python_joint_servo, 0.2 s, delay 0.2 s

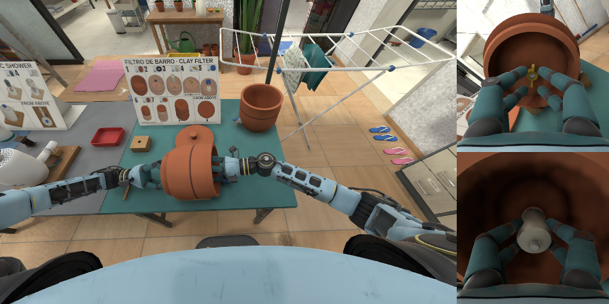R joints 25 37 -61 103 -56 33 -89, 372 76 103, 2 99 -13, 0 -13 -99, 31, tips 19 -21 129, 19 26 131, -19 27 130, -19 -22 130. L joints 53 66 -103 82 8 76 87, 374 198 86, 1 -100 6, -75 -5 -66, 15, tips 18 16 131, 19 -15 131, -19 -16 131, -19 16 131. Torso joints 682. Base. Camera 124 -3 589, 55 -3 -83, -5 -100 0
right.servo_j([0.439, 0.644, -1.070, 1.804, -0.969, 0.581, -1.556])
right.gripper.move(0.031)
right.move_thumb(0.019, -0.021, 0.129)
right.move_index(0.019, 0.026, 0.131)
right.move_middle(-0.019, 0.027, 0.130)
right.move_ring(-0.019, -0.022, 0.130)
left.servo_j([0.931, 1.145, -1.803, 1.435, 0.145, 1.335, 1.520])
left.gripper.move(0.015)
left.move_thumb(0.018, 0.016, 0.131)
left.move_index(0.019, -0.015, 0.131)
left.move_middle(-0.019, -0.016, 0.131)
left.move_ring(-0.019, 0.016, 0.131)
torso.move(0.682)
base.move(0.000, 0.000, 0.000)

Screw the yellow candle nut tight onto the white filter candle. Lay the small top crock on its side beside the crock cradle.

right.servo_j([0.435, 0.640, -1.069, 1.802, -0.966, 0.580, -1.560])
right.gripper.move(0.016)
right.move_thumb(0.018, 0.001, 0.119)
right.move_index(0.019, -0.015, 0.110)
right.move_middle(-0.019, -0.013, 0.111)
right.move_ring(-0.019, 0.016, 0.109)
left.servo_j([0.941, 1.155, -1.809, 1.435, 0.135, 1.330, 1.553])
